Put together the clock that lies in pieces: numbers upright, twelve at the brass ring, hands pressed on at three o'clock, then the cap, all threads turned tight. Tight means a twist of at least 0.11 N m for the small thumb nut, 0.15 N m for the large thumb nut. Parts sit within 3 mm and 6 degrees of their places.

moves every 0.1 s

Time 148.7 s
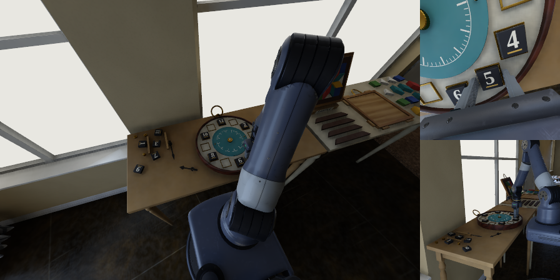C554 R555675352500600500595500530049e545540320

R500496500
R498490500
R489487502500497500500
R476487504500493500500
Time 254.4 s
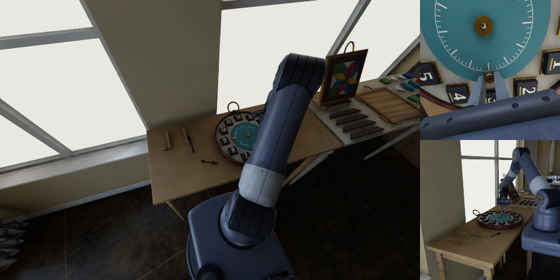C554 R574674393501600500462500592019e551556338

R498500499500560501500
R498500499500560501500
R498500499500559501500
R498500499500559501500
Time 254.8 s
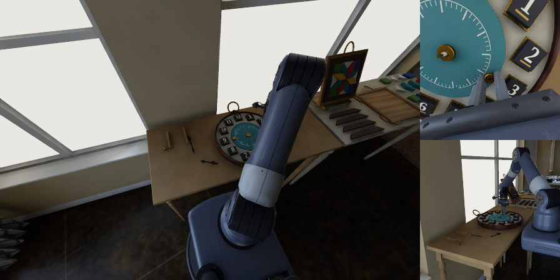C554 R574674393501600500548500587019e551555338

R498500500500559501500
R498500500500560501500
R498500500500559501500
R499500500500559501500
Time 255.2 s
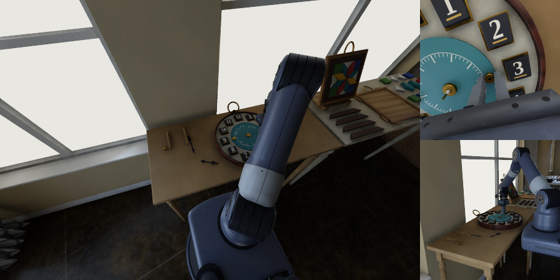C554 R574674393501600500599499517019e551555338

R499500500500546501500
R499500500500523501500
hold
hold
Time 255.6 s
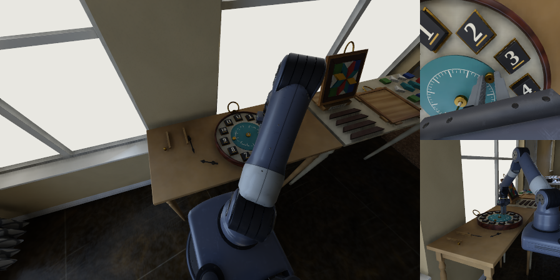C554 R574674393501600500599499486019e551555338

R499500500500500501510
R499500500500500501508
hold
hold
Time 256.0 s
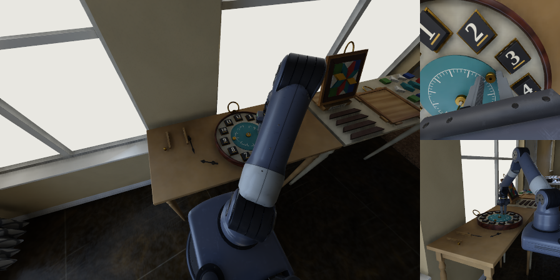C554 R573674393500600500599500486027e551555338

R500501500500496500500
R500501500500475500500
R500501499500453500500
R500501499501443500500
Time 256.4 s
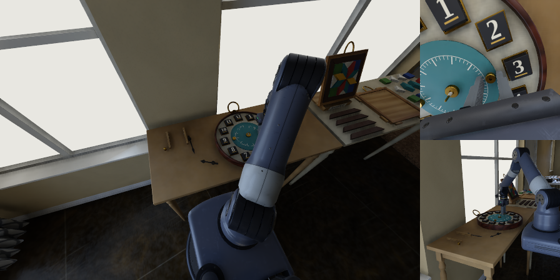C554 R573674393500600500595500532027e551556338

R500501499501440500500
R500500500500440499500
R500500500500441499500
R500501500500441500500
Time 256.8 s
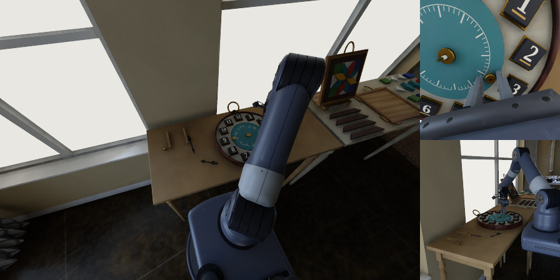C554 R574674393501600500534500594027e551555338

R500501499500441501500
R500501500501441500500
R500501500501441500500
R500501499500440500500
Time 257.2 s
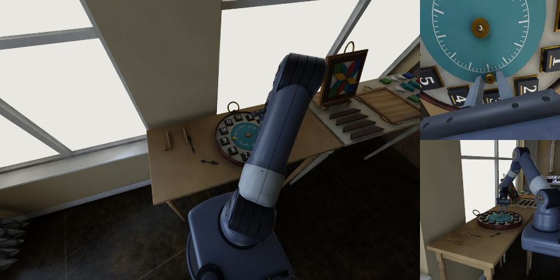C554 R573674393500600500448500585027e551555338

R500501499500440500500
R500501500500440500500
R500501500500441500500
R500501500501441500500
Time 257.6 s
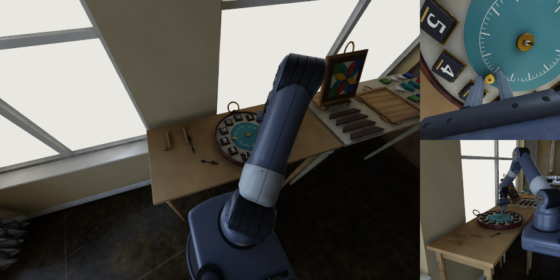C554 R574674393500600500401500513027e551556338

R500500500501440500500
R500500499500440499500
R500501499500441499500
R500501500501440500500
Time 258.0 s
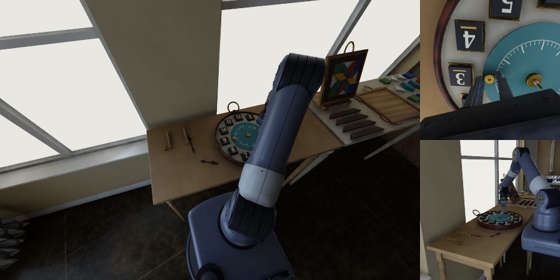C554 R574674393500600500429500430027e551555338

R500501500501441500500
R500501500500441500500
R499501500500440500500
R500501499500441500500
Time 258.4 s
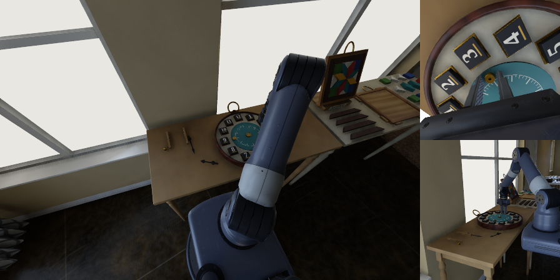C554 R573674393500600500510500401027e551556338

R500500499501441500500
R500500500501441500500
R500501500501445499473
R500501500500466499500
